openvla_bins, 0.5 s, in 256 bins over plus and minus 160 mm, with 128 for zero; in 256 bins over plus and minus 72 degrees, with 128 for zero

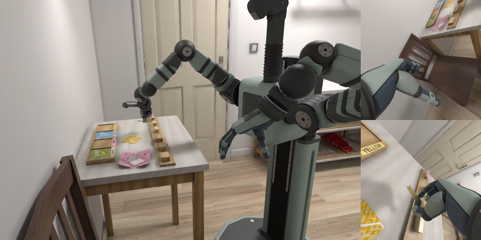R -180 9 1332, 3 93 37, 4 -38 93, 2, tips 15 28 91, 16 48 92, 5 37 58, -8 34 52. L 154 80 619, 4 95 32, 97 4 -22, 81, tips 13 10 103, 18 -89 104, 3 -89 105, -11 -90 102. Base. Camera 476, -3 -95 -31

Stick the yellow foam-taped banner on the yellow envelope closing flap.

111 138 97 127 68 109 0 128 128 128 128 128 128 128 128 128 128 128 128 128 128 128 128 128 128 255 128 128 128 128 128 128 128 128 128 128 128 128 128 128 128
